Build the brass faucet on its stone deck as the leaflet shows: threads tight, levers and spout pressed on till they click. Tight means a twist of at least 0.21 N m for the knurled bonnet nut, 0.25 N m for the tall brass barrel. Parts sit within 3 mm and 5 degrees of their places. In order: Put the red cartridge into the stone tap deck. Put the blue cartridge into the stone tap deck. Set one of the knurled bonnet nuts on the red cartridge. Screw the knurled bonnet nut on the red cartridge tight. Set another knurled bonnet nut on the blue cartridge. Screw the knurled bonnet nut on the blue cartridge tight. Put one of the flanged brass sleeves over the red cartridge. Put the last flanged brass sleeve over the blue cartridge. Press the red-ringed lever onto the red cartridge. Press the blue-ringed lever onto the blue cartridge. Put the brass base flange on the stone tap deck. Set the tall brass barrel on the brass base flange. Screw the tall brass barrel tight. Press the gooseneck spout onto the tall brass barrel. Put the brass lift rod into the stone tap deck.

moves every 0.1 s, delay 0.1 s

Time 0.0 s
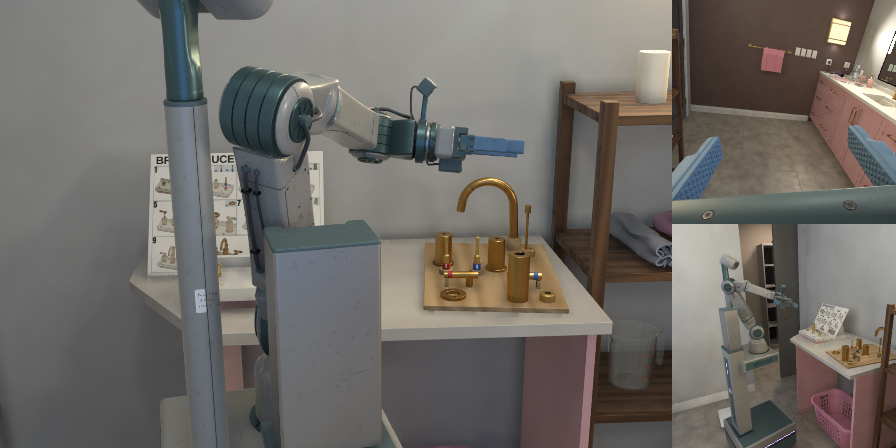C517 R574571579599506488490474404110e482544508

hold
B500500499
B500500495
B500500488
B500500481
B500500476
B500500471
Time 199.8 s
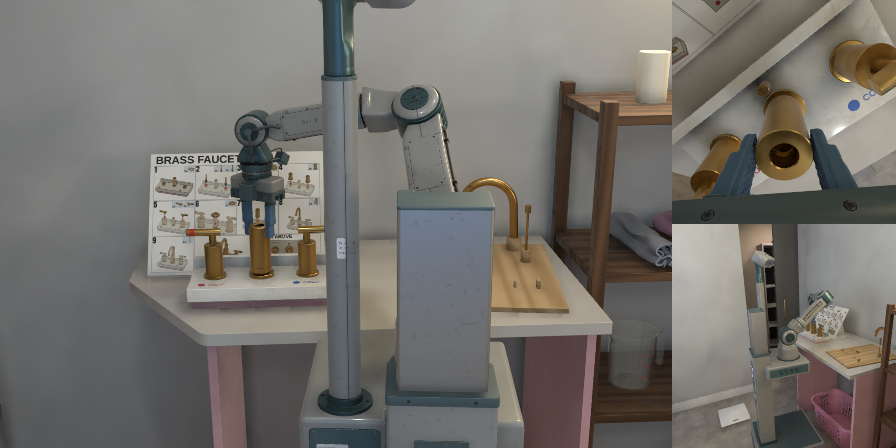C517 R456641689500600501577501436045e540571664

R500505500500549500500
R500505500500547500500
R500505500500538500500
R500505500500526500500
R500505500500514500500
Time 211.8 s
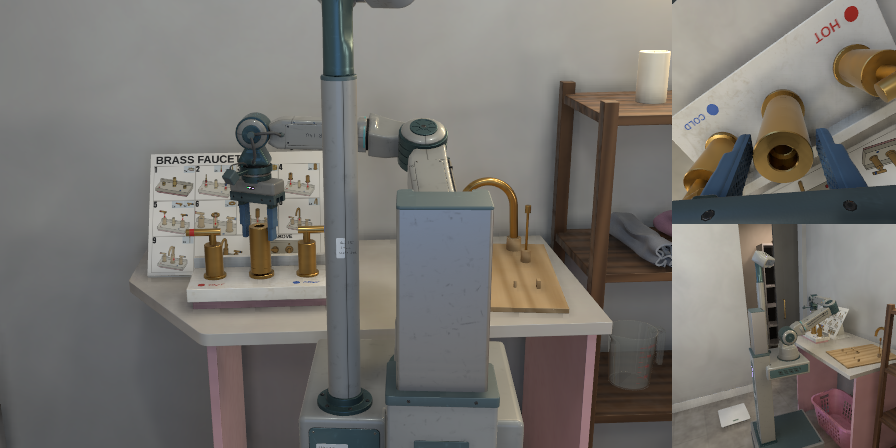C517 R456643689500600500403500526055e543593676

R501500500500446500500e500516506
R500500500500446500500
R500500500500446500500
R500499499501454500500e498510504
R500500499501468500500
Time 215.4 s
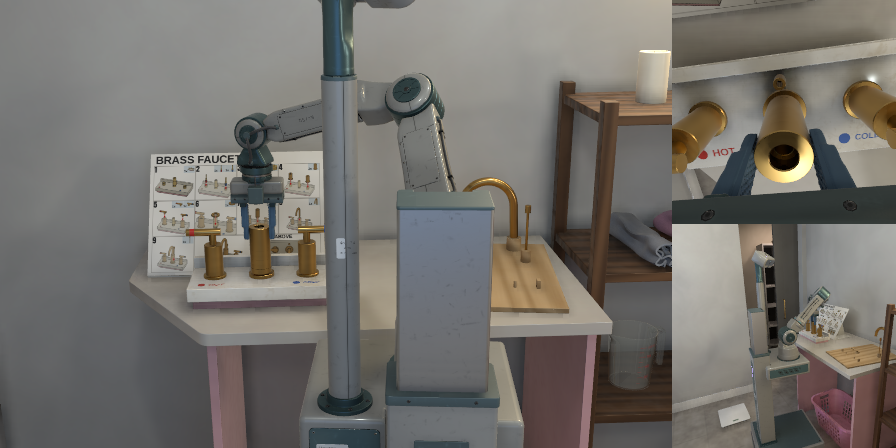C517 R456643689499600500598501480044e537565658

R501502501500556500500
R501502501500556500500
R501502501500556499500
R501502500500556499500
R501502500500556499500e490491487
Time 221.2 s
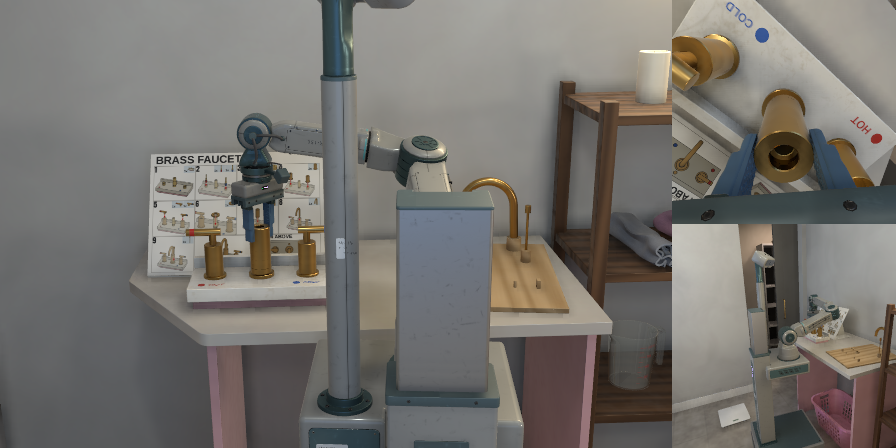C517 R456643689499600500433500425044e542601679

R500500500500519500490e500497499
R500500500500533500500
R500500500500544500500e501491497
R500500500500551500500
R500500500500553500500
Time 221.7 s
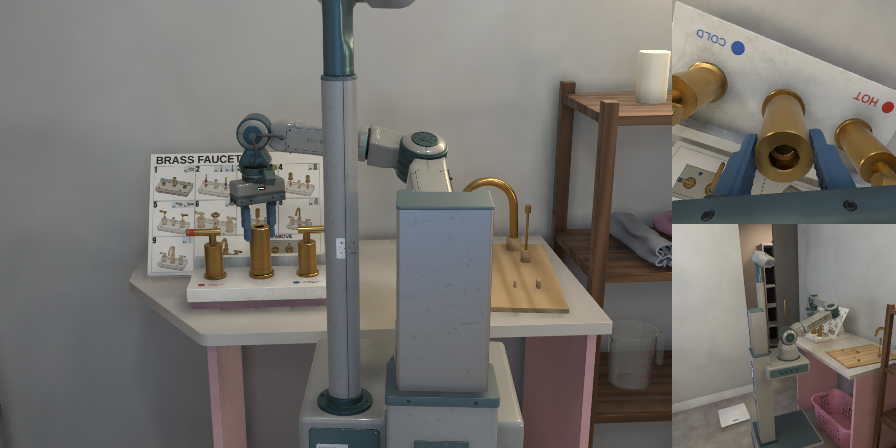C517 R456643689500600501405500469044e543597678

R500500500500553500500e501488495
R500500500500553500500
R500500500500553500500
R500500500500552500500
R500500500500552500500e500487493
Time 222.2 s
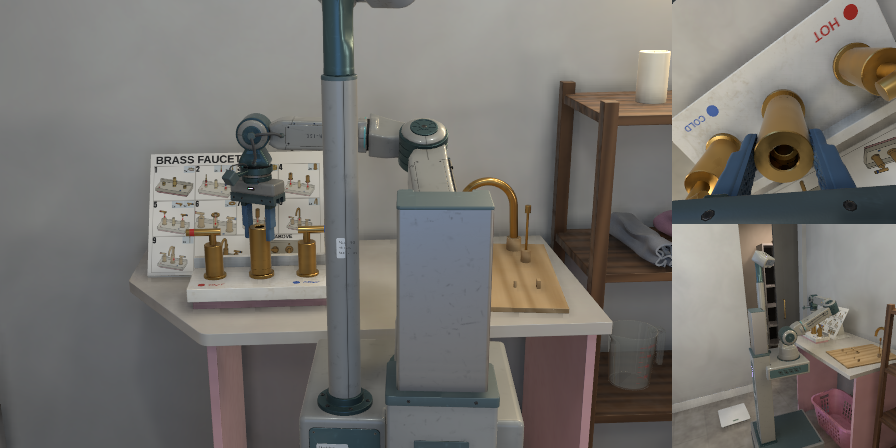C517 R456643689500600501421499562044e543588675

R500501500500553500500
R500501500500553500500
R500501500500553500500
R500501500500553500500e498484491
R500501500500553500500
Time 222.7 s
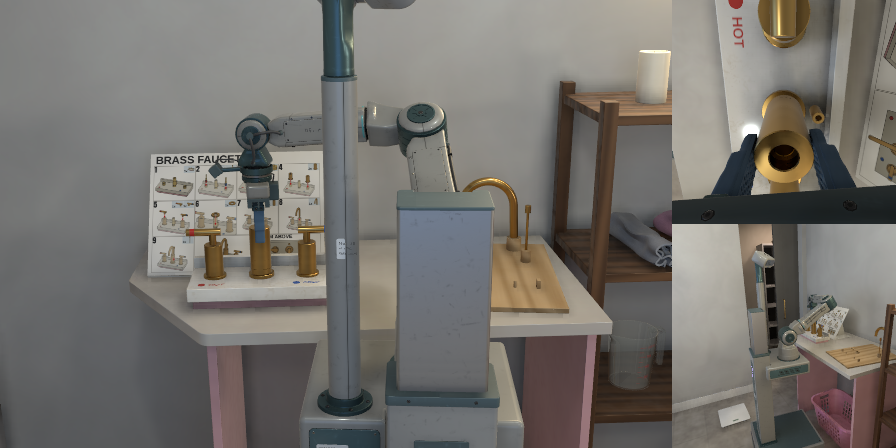C517 R456643689500600500507500600044e542580670

R500501500500553500500
R500501500500553500500e496485490
R500501500500552500500
R500501500500552500500
R500501500500553500500
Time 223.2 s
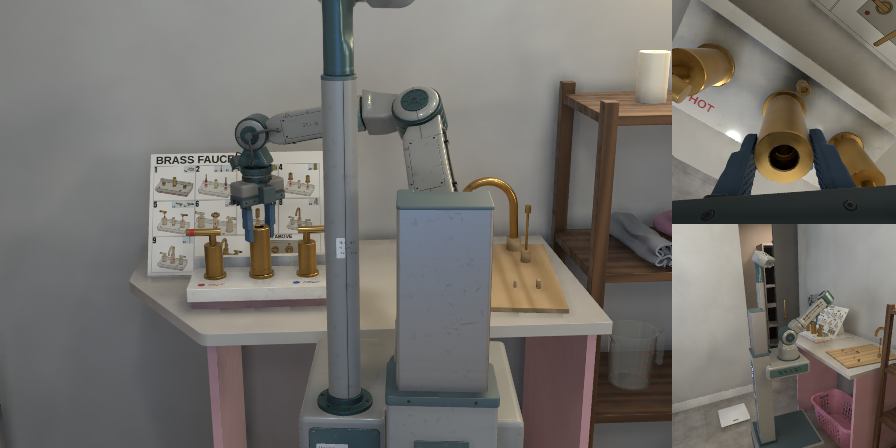C517 R456643689500600500586500551044e540571664

R500501501500553500500
R500501501500553500500e493487488
R500501501500553500500
R501501501500553500500
R501501501500553500500
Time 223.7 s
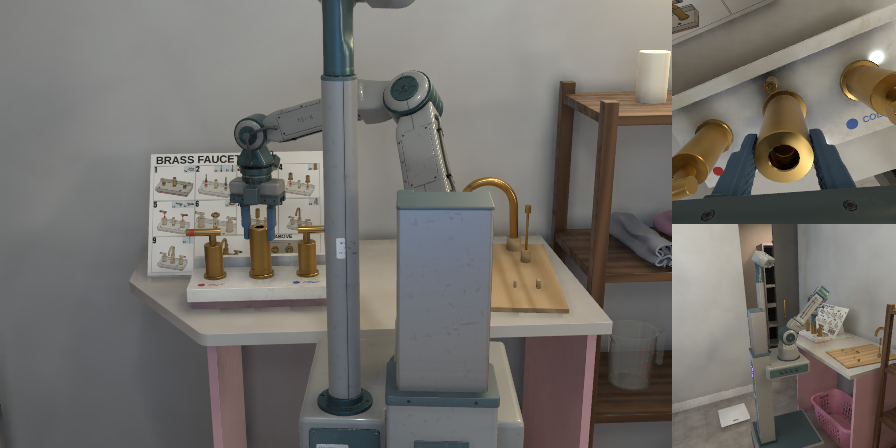C517 R456643689499600500590501457044e535563656

R501501501500553500500
R501501500500553500500
R501501500500547499500e492492490
R501501500500534499500
R501501500500520499500
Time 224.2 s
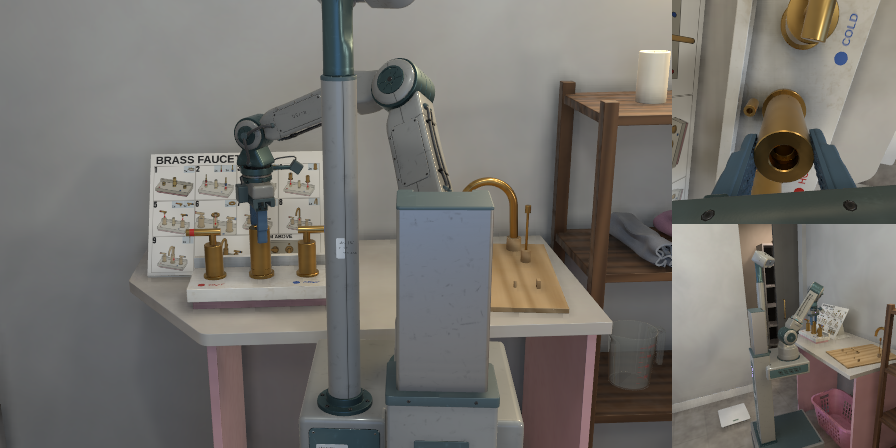C517 R456643689499600501522501403044e531558650

R501501500500510499500
hold
hold
R501501500500503500513
hold
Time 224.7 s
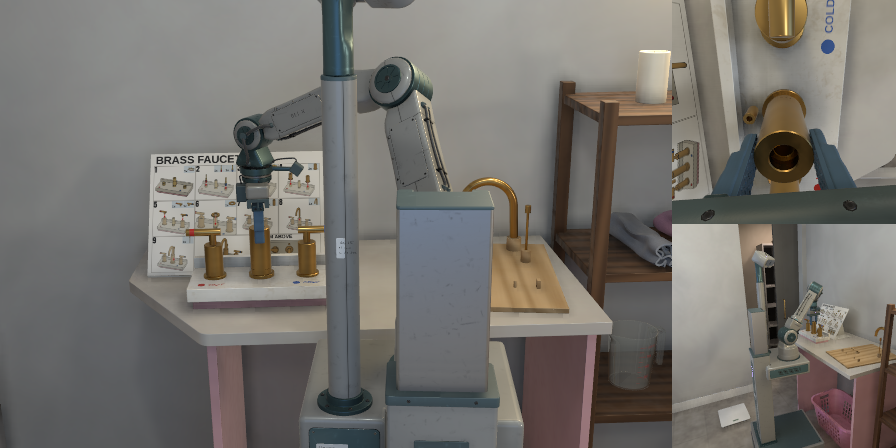C517 R456643689499600501512501401044e531558650

hold
R500500500
hold
hold
R502484501500499499500
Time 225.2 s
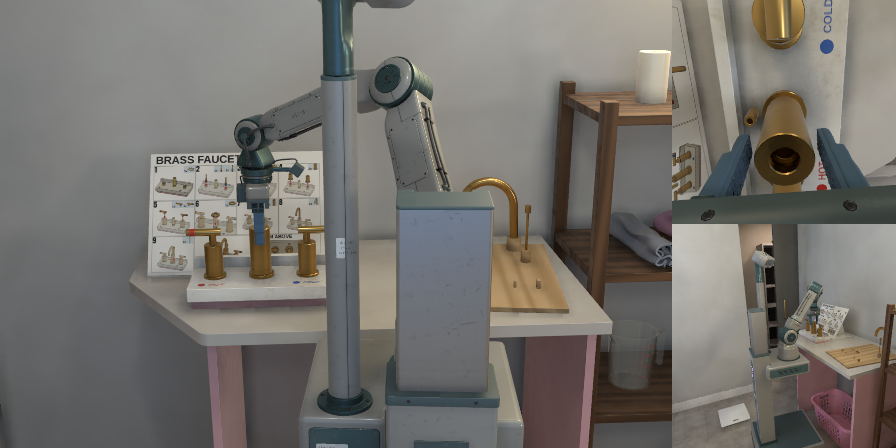C517 R456644689499600501510501400057e531558650

R507469502500498497483
R523465506500496494500
R540469514501494492500
R552476517501493491500
R554485517501493490500
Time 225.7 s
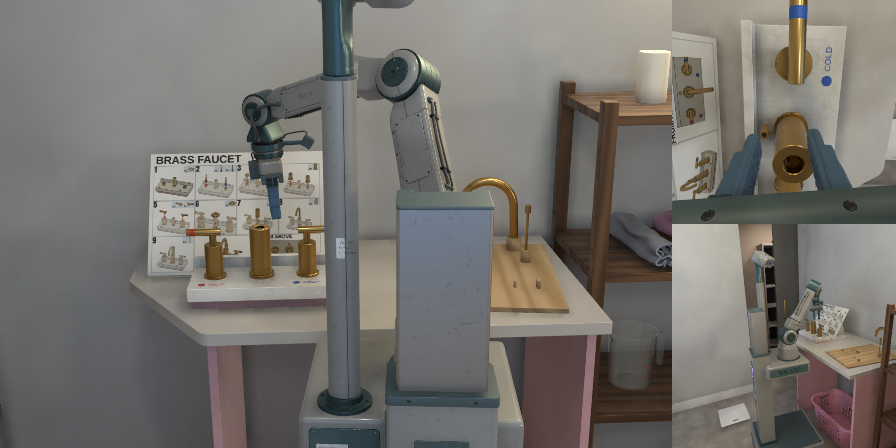C517 R471629694510599503518501402040e536553644

R554490517501492490500
R556492518501492490500
R557494519502493490500e517495492
R556495519502493490500
R556496519502493490500
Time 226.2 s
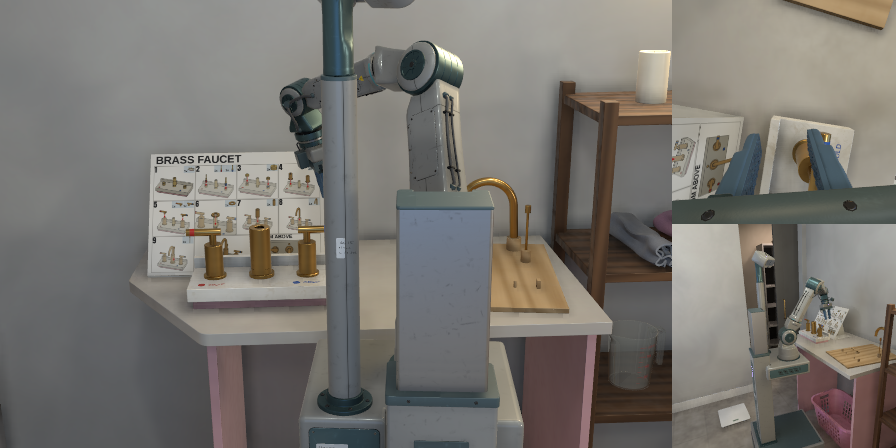C517 R500625705527596508531499405040e545549639

R555497519503493490500
R555499519503493490500
R555500519503493491500
R556501520504493491500
R555502520504492491500e515499494
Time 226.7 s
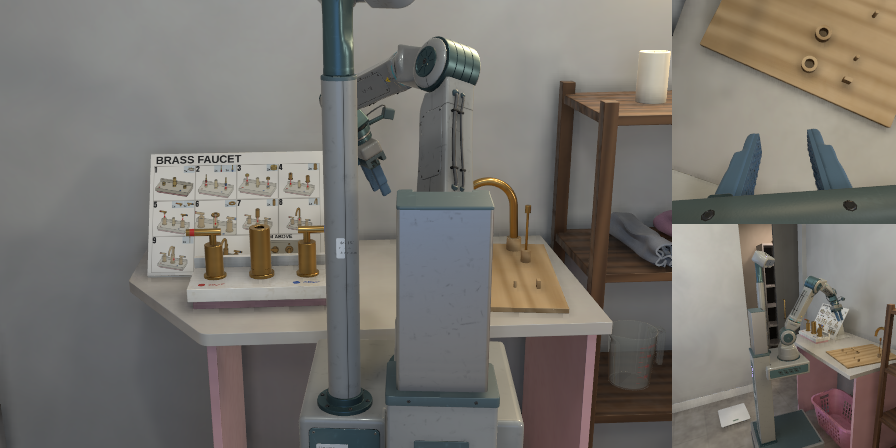C517 R530624716541589518543498410040e551547634

R555503520504492491500
R555504520505493491500
R554505520505493491500
R553506520505493491500
R553509521505493491500
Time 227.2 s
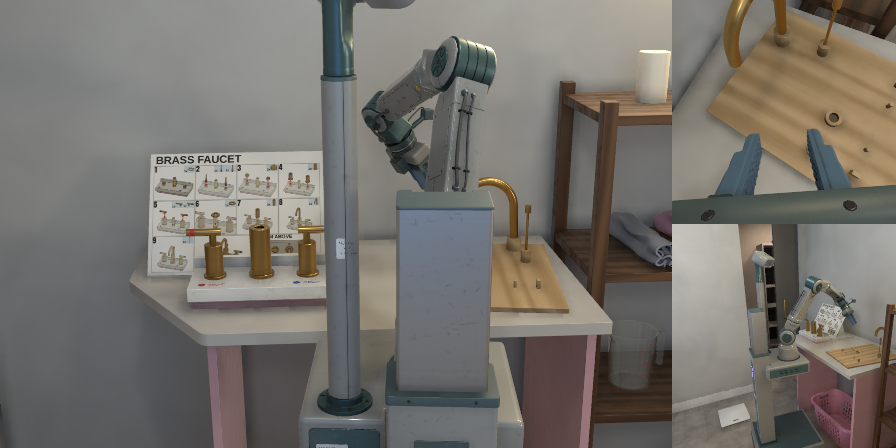C517 R558626727552580531555497416040e559547633

R552510521506492492500
R551512521506492492500e518507505
R551515521506493492500
R548521521506493492500
R544525521506493492500
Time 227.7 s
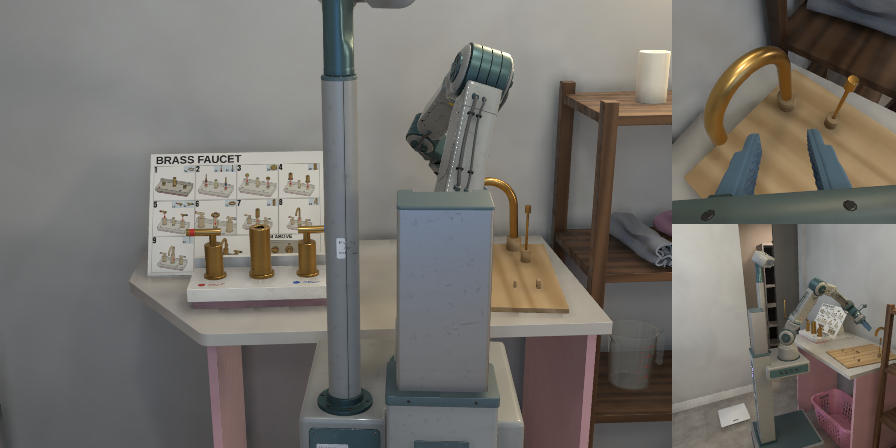C517 R586634739558567546565496424040e567551637

R537530520506493493500
R530534520506494494500
R523530519504496497500
R517521517
R510511510
